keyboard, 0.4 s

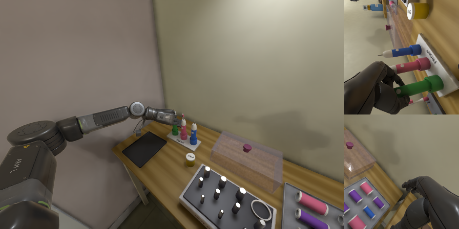R 464 242 30, 0 100 0, 41 0 91, 96, tips 15 -12 123, 21 106 124, 4 106 125, -13 107 122, -28 104 102. L -17 388 516, 39 60 69, -88 2 48, 10, tips 15 -30 124, 15 -65 125, 6 -45 63, -10 -43 56, -22 -42 51. Base. Head 24 25. Camera 500, -4 55 83, 100 7 0

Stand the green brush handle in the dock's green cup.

L> a1 f25 x10
